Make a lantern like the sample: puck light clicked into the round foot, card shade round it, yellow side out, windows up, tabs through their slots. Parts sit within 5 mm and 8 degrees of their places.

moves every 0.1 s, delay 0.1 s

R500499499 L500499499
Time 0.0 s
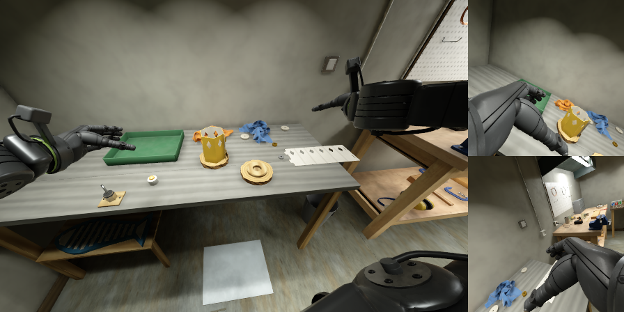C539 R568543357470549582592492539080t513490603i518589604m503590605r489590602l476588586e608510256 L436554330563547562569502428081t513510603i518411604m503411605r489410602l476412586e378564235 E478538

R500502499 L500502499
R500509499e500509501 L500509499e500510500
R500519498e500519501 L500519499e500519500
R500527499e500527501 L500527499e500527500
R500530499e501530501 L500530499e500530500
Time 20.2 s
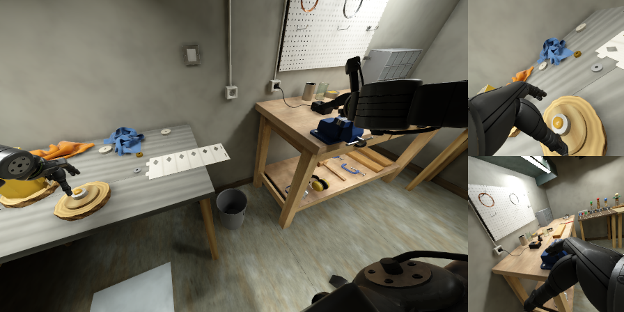C539 R568543357470549582592492539080t513489603i520589604m505590605r491534559l482532556e608510256 L368602338501600503550502413081t513511603i520411604m505410605r492467556l482467550e380563241 E478538

Rr500500497l501500498 L502491499503502501500t500495501i500505501m500505500
L506473499509506502500t500490501i500510501m500511500e495491487
L514458500515510504500t500488501i500512500m500512500
Rr500500499 L523454501519512505500t500487500m500511500
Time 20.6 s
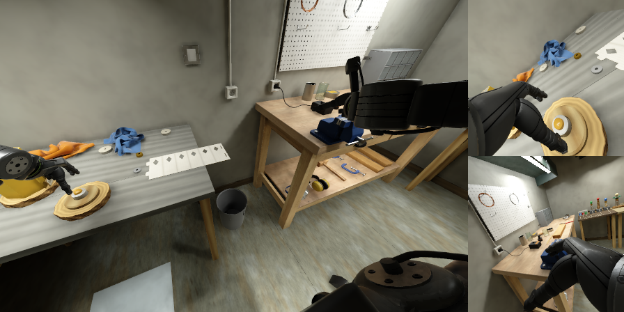C539 R568543357470549582592492539080t513489603i520589604m505590605r492534556l482532550e608510256 L368599338500600506548505412077t513506604i520417606m505415605r492467556l482467550e379563240 E478538

L532460503521513506500t500488500i500508499m500512500
L539470505521513505500t500495500i500502500m500502500
L545480507521513505500t501478497i499513499m500511498r500499498l500500499
L550489508521513505500t500497500i500504500m500504500r500499500l500500501
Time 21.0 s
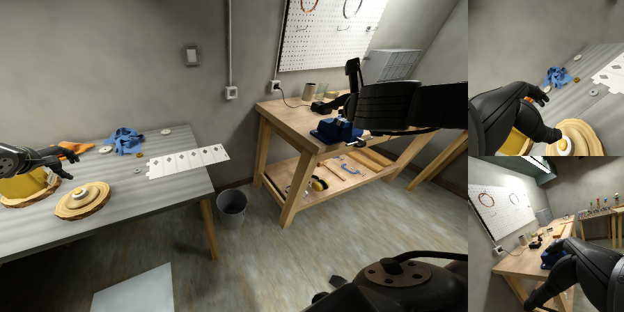C539 R568543357470549582592492539080t513489603i520589604m505590605r492534556l482532550e608511257 L377586340496596528535527410051t513492604i520428605m505429606r492467556l482467550e377561233 E478538

L553498509521514505500t501484497i500509499m500510498r500500499l500501500
L555506509522514505500t499507501i501498501m500499501r500500501l500500501
L554514509522514505500
L551521508522514505500m500496501
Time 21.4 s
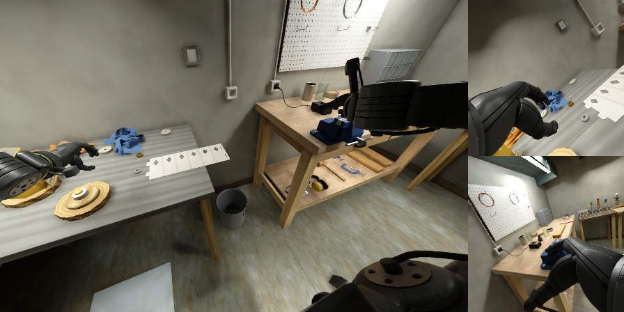C539 R568543357470549582592492539080t513489603i520589604m505590605r492534556l482532550e608511256 L393584344496587550519549415031t513479603i520436605m505436604r492466555l482467550e377566231 E478538

L545528507521514505500i500499500
L538533505521514505500
L530537503518512505500
L520537501513508504500e516545497
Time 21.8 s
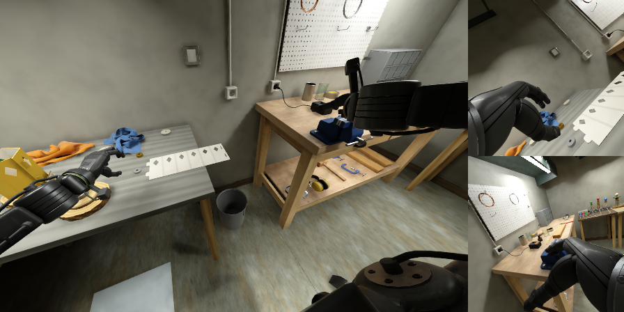C539 R568543357470549582592492539080t513489603i520589604m505590605r492534556l482532550e608511256 L408591348501572569504569428043t512488605i520433606m505432605r492466556l482467550e379579231 E478538

L511531500e513532497
L504519500e508517499
Le504508500
hold
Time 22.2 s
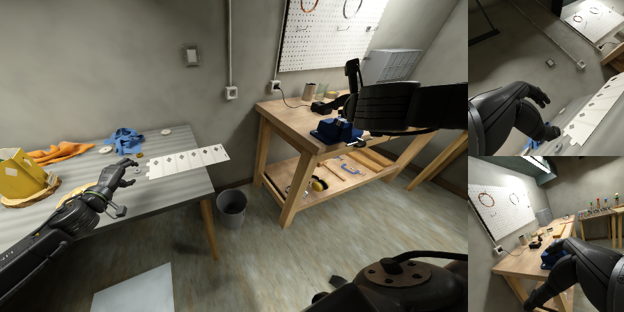C539 R568544357470549582592492539080t513489603i520589604m505590605r492534556l482532550e608511257 L414602349504564577496577436043t512488605i520433606m505432605r492466556l482467550e384591230 E478538

hold
hold
R500500499500500501500
R498505500498499505500
R494514502495499513500
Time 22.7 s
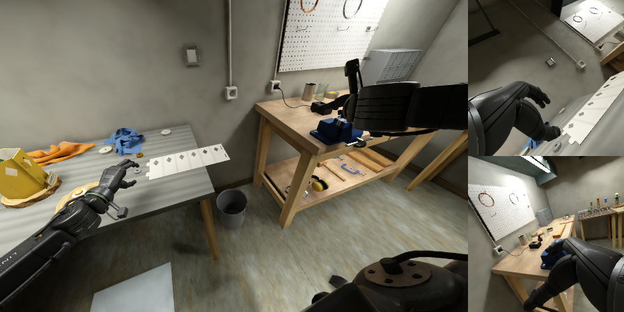C539 R568544357469549582592492539080t513489603i520589604m505590605r492534556l482532550e608511257 L414602349504564577496577436043t512488605i520433606m505432605r492466556l482467550e384592230 E478538

R487526503490498525500e510516513
R477538505485497538500e515524520
R465546505479496551500e518533526
R451549503474497564500e521543532
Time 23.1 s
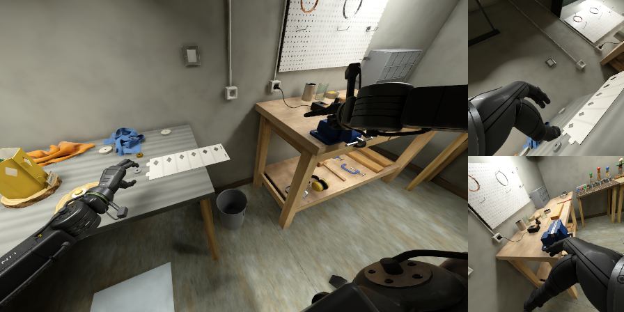C539 R563553358453546575589523540080t513489603i520589604m505590605r492534556l482532550e611515260 L413602349504564577496577436043t512488605i520433606m505432605r492466556l482467550e384592230 E478538

R438544501469498576500e520553538
R427534500464501585500e517562543
R421520501458504593500e512570546
R421505505451508597500e504576549
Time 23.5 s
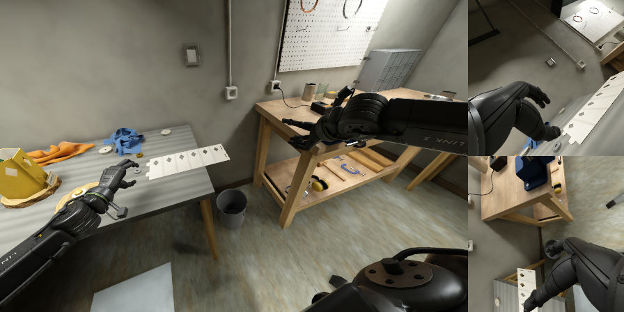C539 R542566359424516563536591520080t513489603i520589604m505590605r492534556l482532550e617530271 L413602349504564577496577436043t512488605i520433606m505432605r492466556l482467550e384592230 E478538

R428493512444511600500
R438488522437514599500
R449491531431516595500e476586546
R457503539426516588500e466583543
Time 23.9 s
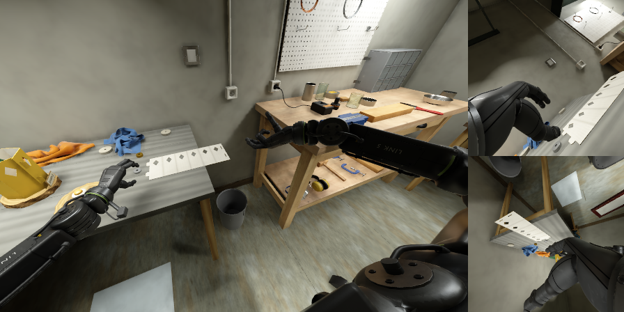C539 R519563363439478576434567466080t513489603i520589604m505590605r492534556l482532550e618555287 L413602349504564577496577436043t512488605i520433606m505432605r492466556l482467550e384592230 E478538

R460518541422515580500
R459535539421513571500
R456548531422511561500e447566528
R452556520426508551500
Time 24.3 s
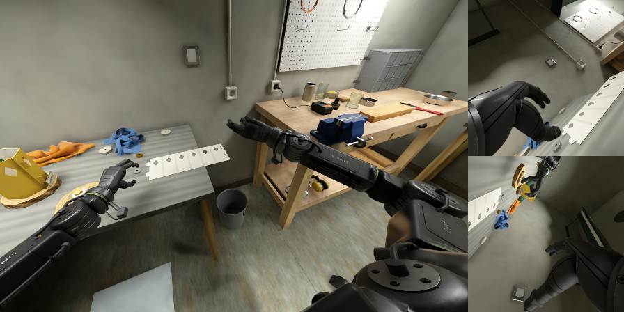C539 R507570377462511592415458470080t513489603i520589604m505590605r492534556l482532550e606580300 L414602348503564577496577436043t512488605i520433606m505432605r492466556l482467550e384592230 E478538

R449558508432505540500
R450554497441502531500
R455545491452500523500e461529508
R464533489464499516500
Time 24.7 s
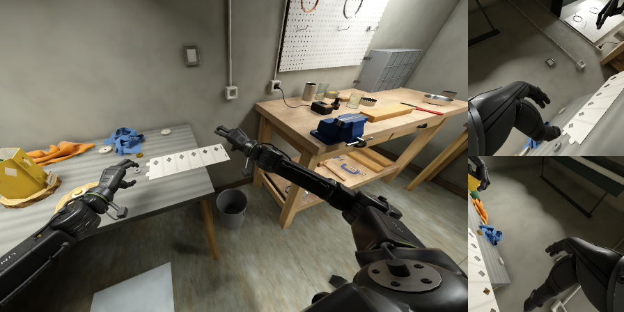C539 R491590380451554569444420523080t513489603i520589604m505590605r492534556l482532550e590596306 L414602348504564577496577436043t512488605i520433606m505432605r492466556l482467550e384592230 E478538

R476521491477499510500
R487510493488500505500
R495503496495500502500
hold
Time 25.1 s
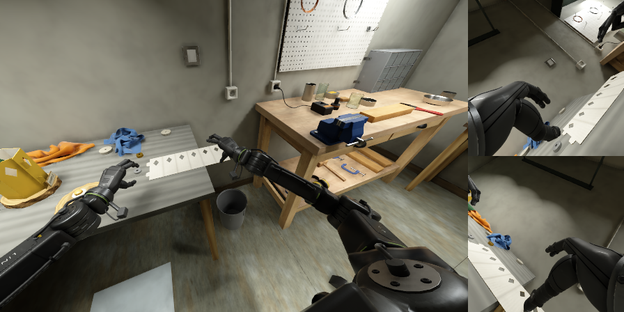C539 R483597377444564553453423543080t513489603i520589604m505590605r492534556l482532550e583602307 L414602348504564577496577436043t512488605i520433606m505432605r492466556l482467550e384592230 E478538

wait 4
R501499499
hold
hold
E508501
E532504
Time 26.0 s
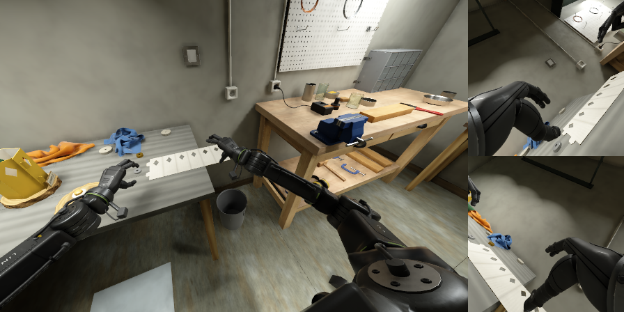C539 R483597377444564552453423544080t513489603i520589604m505590605r492534556l482532550e583602307 L414602348504564577496577436043t512488605i520433606m505432605r492466556l482467550e384592230 E478538

E564507
E592510
E604512
E594511
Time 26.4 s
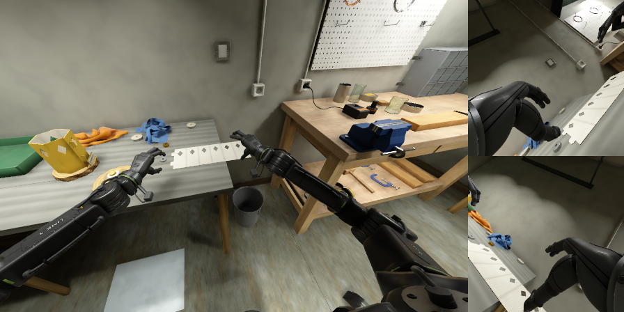C540 R514597378456564563463423552080t513489603i520589604m505590605r492534556l482532550e597602289 L440602364519564574483577438043t512488605i520433606m505432605r492466556l482467550e387592254 E489540

R500499498 E565508
hold
hold
R500499499
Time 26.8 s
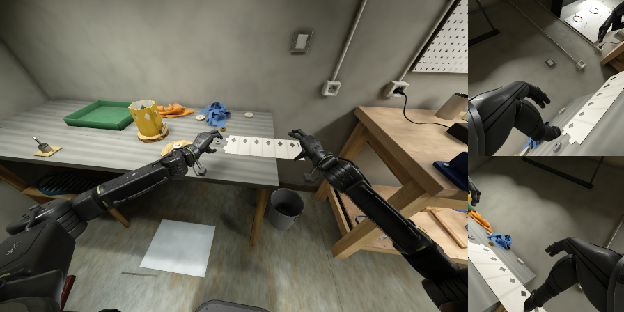C542 R561596366478564574482423561080t513489603i520589604m505590605r492534556l482532550e611601256 L486601377542564564464577447043t512488605i520433606m505432605r492466556l482467550e401591290 E508542

hold
hold
hold
R489503519t500502500i500496501m500498500 L512500514
R479507539t500507501i500490501m500493500 L524502528
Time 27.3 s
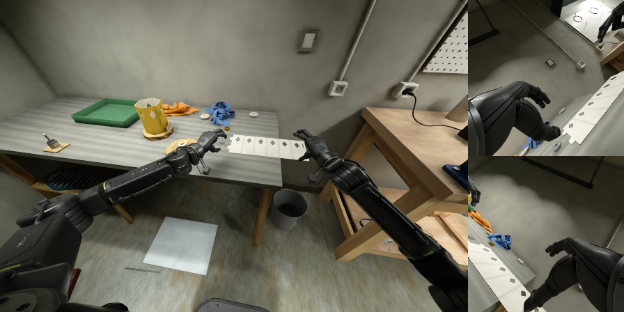C542 R563596365479564574483423562080t513489603i520589604m505590605r492534556l482532550e611601254 L489601377543564564464577447043t512488605i520433606m505432605r492466556l482467550e402591292 E509542

R470512556t500512501i500486501m500488500 L535504541
R467515562t500515501i500488500m500488500 L538506545
R466518561t500513500i500489500m500488500 L538508545500500500500
R466520559500501500500t500506500i500496500m500489500 L538510543
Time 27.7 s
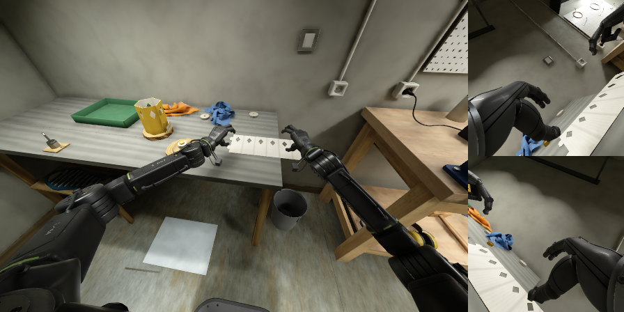C542 R554600382479564574483423562059t513503605i520573605m505577605r492534556l482532550e601602267 L499603390543564563463577447043t512488605i520433606m505432605r492466556l482467550e413592299 E509542

R467527557t500506500i500496500m500495500 L536516542
R470534552t500502500i501500500m500500499 L534522540
R477536538t501515498i500493499m500495499r500500499l500500499 L529530534500500500500
R485533522500501499500t500501500i500498500m500498500r500500499 L524534526500501500500
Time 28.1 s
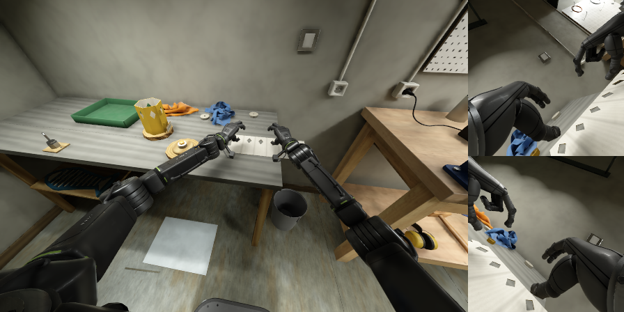C542 R544609401479564574483423562047t513510605i520569606m505570605r492534556l482532550e584601282 L510608404543564563463577447043t512488605i520433606m505432605r492466556l482467550e432594307 E509542

R493527508t500512498i499493499m500493499 L515531515
R497520502t499495500i500502500m500501500r500500501 L508524506
R499513499t500495500r500500501l500500501 L503515500
Rm500503501
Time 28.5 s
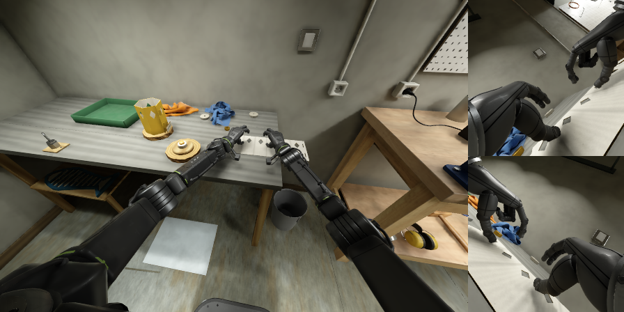C542 R542618405480564574483423562036t513516604i520565605m505566604r492533555l482533549e573600286 L515618410544564563463577448043t512488605i520433606m505432605r492466556l482467550e448598307 E509542

Rt500496501
Rt500495501 Lt501503500
Rt501494501 Lt501504500
Rt501492501 Lt501505500
R499502494t501491501 L500500495t501506500
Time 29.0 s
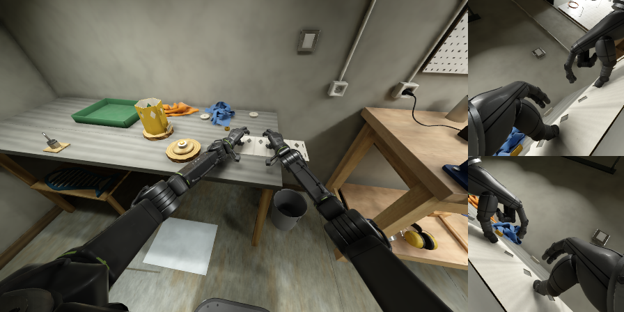C542 R542619405480564574483423562039t512516604i520567605m505568605r492534556l482533550e572601287 L515619410544564563463577448041t512486604i520433606m505432605r492466556l482467550e450598308 E509542

R498502485500502500500t501490501 L499500487500502500500t502507501
R496502474500503500500 L497501478500503500500
R495501466500504500500t501487500 L495501470500504500500t502508501
R493502462500504500500t501486500 L492501465t501509500
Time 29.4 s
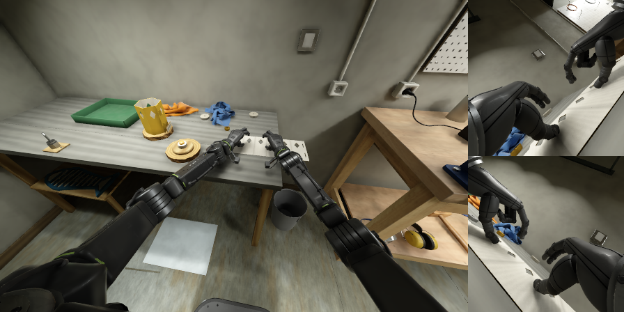C542 R541619401481564574484423562038t512517604i520567605m505568605r492534556l482533550e573605283 L515619406545564562462577448040t513485605i520433606m505432605r492466556l482467550e446600306 E509542

R492502461t502485500 L491502463500503500500t501509500
R489503461t502485500 L488503462t501510500
R486503461t502484500 L485503461t501511500
R483503461t502483500 L482503460
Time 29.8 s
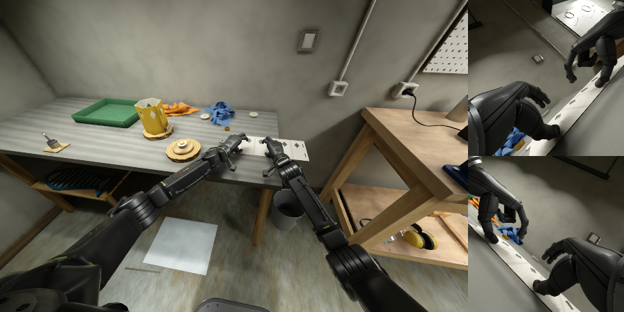C542 R538619389484564575486423562039t512516604i520567605m505568605r492534556l482533550e573616273 L512619395547564561461577450041t513486604i520433606m505432605r492466556l482467550e434604302 E509542

R480504461499499500500t502482499 L480503460499499500500t500512500e463509477
R478504462t502482499 L477503460t500512500e463508475
R475504462499498500500 L475503459500498500500e464507473
R472504461500497500500t502482500e493516474 L472503458500498500500t499513500
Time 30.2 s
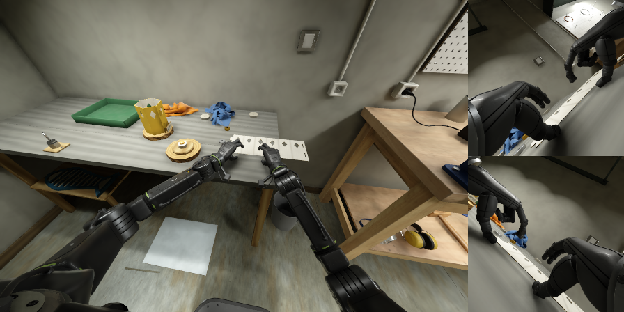C542 R532619377483564575486423563041t512513604i520567605m505568605r492534556l482533550e571623263 L506619383546564561461577449041t514486604i520433606m505432605r492466556l482467550e423607295 E509542

R470505461500497500500 L470503458500497500500
R467505461500497500500t503481499 L468504459t499514500
R466505461 L466504459500498500500t499515500
R470501467499498500500t505480499 L471499466t499516499
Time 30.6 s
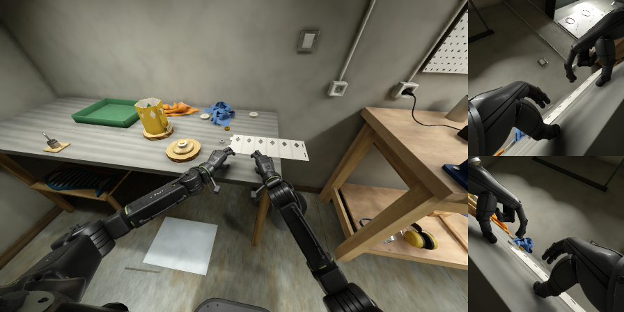C542 R522618365481564575484423562041t510514604i520567605m505568605r492534556l482533550e568628255 L496619370544564563463577448040t514485604i520433606m505432605r492466556l482467550e411608285 E509542

R479492478t506481499 L481491477t498517499
R491489482503500500500 L489487481503500499500t498517499
R500490477511501499500t506485499 L493488474511500498500t498514499
R507494466519503499500t503492499 L493492463518499495500t499508499
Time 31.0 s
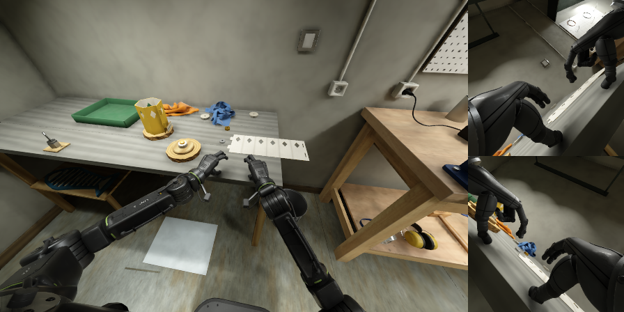C542 R516616357481563575483422561052t515503604i520567605m505568605r492534556l482533550e565631249 L490616362544563564464578449052t512497604i520433606m505432605r492466556l482467550e403607277 E509542

R513497459524505499500t501497499 L491496458523497493500t499502500
R518501457525508500500t500502499 L488500460524494492500t500492501
R523504458524510500500t498508500 L485507465523491492500t501488501
R523506465519509500500t496510501e449496445 L485511473518490494500t501489501
